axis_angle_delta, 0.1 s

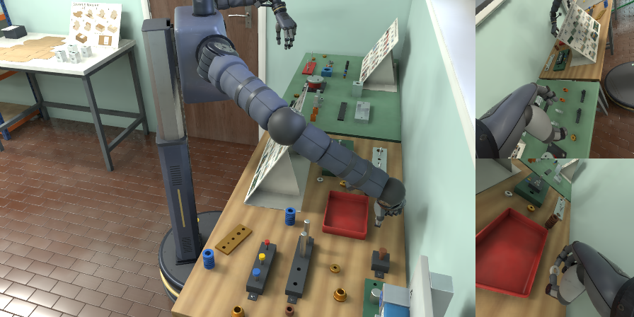R 505 -530 843, 0 0 -100, 58 81 0, 8, tips 18 30 106, 18 63 108, 6 43 67, -10 42 59, -22 40 54. L 418 399 1093, 0 0 -100, -33 94 0, 57, tips 15 -11 124, 24 -82 125, 6 -83 126, -10 -40 66, -21 -40 59. Base. Camera -4 -1329 1672, 9 82 -56, 99 -13 -4

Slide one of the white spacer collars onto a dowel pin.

right position: 0.2 3.9 1.6; rotation: 0.00 0.00 1.00 7.0; gripper: 0.6; thumb: 0.0 0.1 -0.1; index: 0.1 -0.3 -0.2; middle: 0.0 0.0 0.0; ring: 0.0 0.0 0.0; little: 0.0 0.0 0.0
left position: 0.0 0.0 0.0; gripper: 5.6; thumb: 0.0 0.0 0.0; index: 0.0 0.0 0.0; middle: 0.0 0.0 0.0; ring: 0.0 0.0 0.0; little: 0.0 0.0 0.0
base: 0.0 0.0 0.0
